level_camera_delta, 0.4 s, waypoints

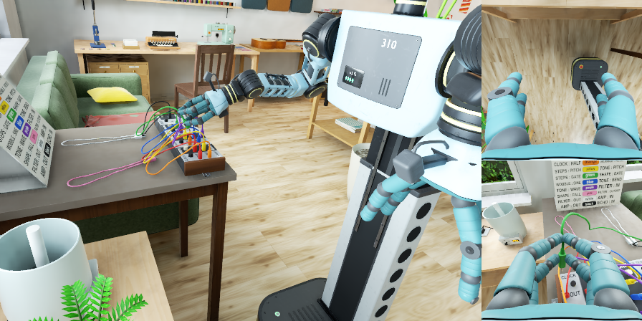R -141 330 905, -86 45 -25, -27 1 96, 0, tips 18 -5 131, 19 9 131, -19 12 130, -19 -10 130. L 231 233 284, 0 100 0, -43 0 90, 112, tips 19 66 131, 19 -66 131, -19 -66 131, -19 66 131. Base. Camera 525, 4 46 89, 100 -8 0

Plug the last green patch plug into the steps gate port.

R557500567484480547500t500523487i500468479m500471483r500530482 L500500499500500500500 B500501500
